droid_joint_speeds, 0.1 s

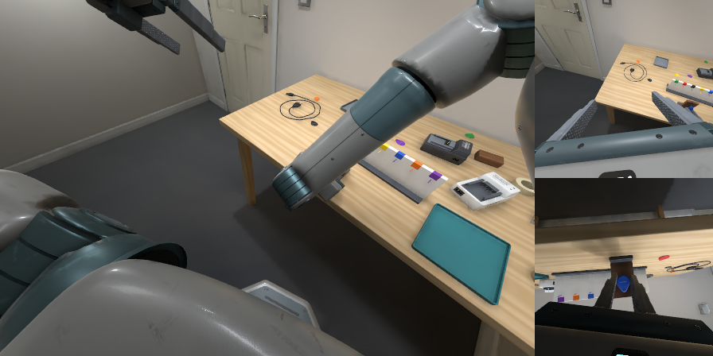R joints 119 -13 -127 126 -118 95 -6, 553 7 63, 84 -26 -47, 41 88 23, 31. L joints 10 108 27 131 96 -67 -124, 499 392 346, 75 -11 -65, 0 -99 16, 128. Torso joints 550. Base. Camera 123 35 470, 57 27 -78, 42 -91 0

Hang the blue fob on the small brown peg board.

[-0.06, 0.07, 0.00, -0.02, -0.07, 0.03, -0.07, 0.81, 0.00, 0.00, 0.00, 0.00, 0.00, 0.00, 0.00, 0.00, 0.001, 0.000, 0.000, 0.00]
